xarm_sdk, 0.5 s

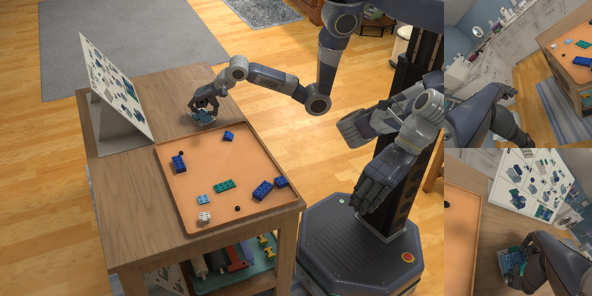R 446 -457 20, 7 -5 -100, 70 -71 9, 16, tips 17 26 104, 17 68 107, 7 45 63, -10 43 56, -22 42 51. L 379 241 180, 0 -1 -100, -100 0 0, 96, tips 15 12 123, 21 -106 124, 4 -106 125, -13 -107 122, -28 -104 102. Camera 1009 638 920, -38 -66 -65, -84 53 -5
right.set_servo_cartesian([446.1, -457.5, 20.0, 175.1, -0.7, 44.6])
right.set_gripper_position(140)
right.move_thumb(17.5, 25.8, 104.0)
right.move_index(17.4, 68.5, 106.8)
right.move_middle(6.6, 44.8, 62.7)
right.move_ring(-9.8, 43.0, 55.8)
right.move_little(-21.9, 41.8, 51.2)
left.set_servo_cartesian([378.8, 241.5, 180.1, -179.8, -0.3, -90.0])
left.set_gripper_position(850)
left.move_thumb(15.1, 12.0, 123.1)
left.move_index(21.1, -105.7, 124.2)
left.move_middle(4.0, -106.2, 125.3)
left.move_ring(-12.5, -106.9, 121.5)
left.move_little(-28.1, -104.4, 102.2)

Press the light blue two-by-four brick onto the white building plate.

right.set_servo_cartesian([445.9, -456.3, 10.3, 176.3, -0.2, 44.6])
right.set_gripper_position(3)
right.move_thumb(18.1, 31.2, 104.1)
right.move_index(18.5, 60.1, 105.5)
right.move_middle(6.6, 44.8, 62.6)
right.move_ring(-9.9, 42.8, 55.9)
right.move_little(-21.2, 41.0, 52.0)
left.set_servo_cartesian([381.0, 239.5, 180.2, -180.0, -0.2, -90.0])
left.move_thumb(15.0, 12.0, 123.1)
